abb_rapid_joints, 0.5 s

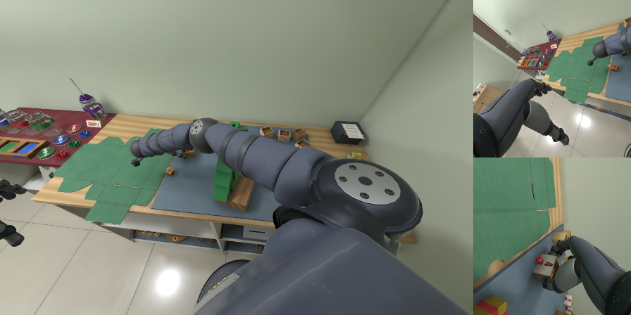R joints 79 -1 -121 36 57 -82 64, 677 -205 42, -27 -58 -77, 90 -43 0, 47, tips 15 16 124, 24 78 126, 6 78 125, -10 40 65, -21 39 59. L joints 113 56 -91 130 76 -86 74, 460 180 332, 0 0 -100, -100 0 0, 96, tips 15 12 123, 21 -106 124, 4 -106 125, -13 -107 122, -28 -104 102. Torso joints 751. Base. Head -42 50. Camera 108 -51 618, 48 -43 -77, -67 -74 0
T_ROB_R: MoveAbsJ [78.5,-0.8,-120.7,35.7,57.0,-81.8,63.5], vmax, fine, tool0;
T_ROB_R: g_MoveTo 46.8;
T_ROB_R: Set_thumb [15.1,15.9,124.3];
T_ROB_R: Set_index [23.7,77.8,125.6];
T_ROB_R: Set_middle [6.2,77.6,125.4];
T_ROB_R: Set_ring [-9.9,39.8,65.5];
T_ROB_R: Set_little [-21.2,39.2,59.3];
T_ROB_L: MoveAbsJ [112.5,55.9,-90.5,129.6,75.8,-85.6,74.4], vmax, fine, tool0;
T_ROB_L: g_MoveTo 96.0;
T_ROB_L: Set_thumb [15.1,12.0,123.1];
T_ROB_L: Set_index [21.1,-105.7,124.2];
T_ROB_L: Set_middle [4.0,-106.2,125.3];
T_ROB_L: Set_ring [-12.5,-106.9,121.5];
T_ROB_L: Set_little [-28.1,-104.4,102.2];
Set_torso [751.1];
Set_base [0.0,0.0,0.0];
Set_head [-41.8,49.9];

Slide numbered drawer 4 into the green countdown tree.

T_ROB_R: MoveAbsJ [81.2,1.2,-119.8,40.3,57.4,-85.2,63.9], vmax, fine, tool0;
T_ROB_R: g_MoveTo 29.5;
T_ROB_R: Set_thumb [17.0,47.8,116.2];
T_ROB_R: Set_index [22.5,60.6,122.4];
T_ROB_R: Set_middle [6.1,61.7,121.0];
T_ROB_R: Set_ring [-9.8,39.7,59.8];
T_ROB_R: Set_little [-20.0,39.3,54.5];
T_ROB_L: MoveAbsJ [112.5,55.9,-90.5,129.7,75.8,-85.6,74.4], vmax, fine, tool0;
